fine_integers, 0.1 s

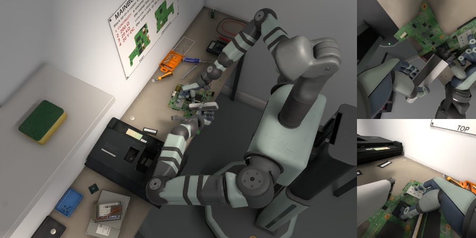R 472 -151 767, -7 58 -81, 99 11 0, 46, tips 13 -1 106, 16 77 107, 5 38 53, -9 36 47. L 364 -124 841, 18 -98 -7, 42 1 91, 36, tips 14 -13 105, 18 -62 105, 4 -62 105, -11 -62 102. Base. Camera 130 523 1971, 24 -42 -87, -90 -44 -4
47237,-15092,76684,-17458,-19466,-5658,4608,1346,-147,10577,1577,7675,10746,516,3767,5267,-859,3598,4712,36351,-12362,84089,15723,4924,-1843,3636,1361,-1301,10461,1760,-6200,10525,368,-6193,10517,-1057,-6174,10234,0,0,0

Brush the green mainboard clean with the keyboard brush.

47088,-15243,76035,-17514,-19400,-5380,3108,1336,1350,10763,1359,6568,10845,516,3769,5257,-858,3604,4711,41847,-11948,83801,15715,4926,-1826,2159,1388,-4186,9663,1738,-4706,10165,332,-5460,10307,-995,-5895,10162,-3,5,-1
